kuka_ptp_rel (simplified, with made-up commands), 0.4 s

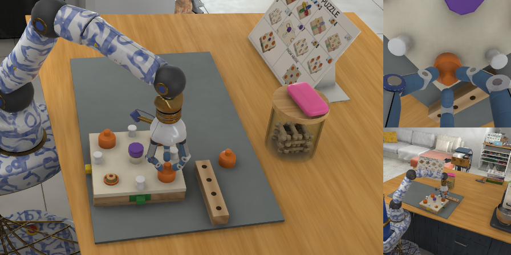R joints 52 23 5 83 -1 72 -62, 396 -362 106, 4 -1 -100, 96 27 4, 27, tips 0 -21 147, 18 11 147, -19 11 147. Torso joints 432. Base. Camera 13 -1401 1152, 30 71 -64, 94 -32 9

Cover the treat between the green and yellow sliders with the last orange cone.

PTP_REL {A1 -5.02, A2 4.40, A3 0.82, A4 -11.50, A5 -1.14, A6 7.45, A7 5.16}
GRIP(42.8)
SET_thumb({thumb_x 0.0, thumb_y -2.5, thumb_z 0.0})
SET_index({index_x 1.9, index_y 1.5, index_z -0.3})
SET_middle({middle_x -0.5, middle_y 1.2, middle_z 0.7})
